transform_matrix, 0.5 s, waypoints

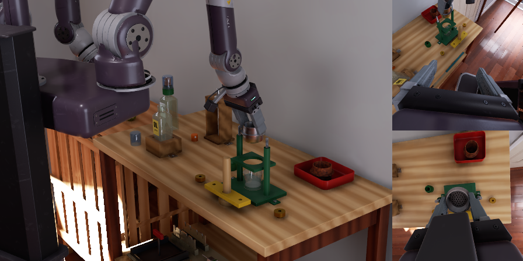R 440 -293 197, 41 -11 -91, -28 -96 -1, 53. L 281 8 286, 17 -66 -73, -98 -18 -7, 94. Base. Camera -990 -1099 813, 77 53 -36, 56 -83 -3
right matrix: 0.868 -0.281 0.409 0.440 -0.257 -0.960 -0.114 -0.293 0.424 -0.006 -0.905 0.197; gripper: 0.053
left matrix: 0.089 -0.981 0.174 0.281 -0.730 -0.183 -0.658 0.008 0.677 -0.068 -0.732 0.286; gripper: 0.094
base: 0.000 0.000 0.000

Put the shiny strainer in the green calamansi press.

right matrix: 0.868 -0.280 0.410 0.440 -0.256 -0.960 -0.114 -0.292 0.425 -0.006 -0.905 0.130; gripper: 0.043
left matrix: 0.089 -0.981 0.173 0.281 -0.731 -0.182 -0.658 0.008 0.677 -0.068 -0.733 0.285
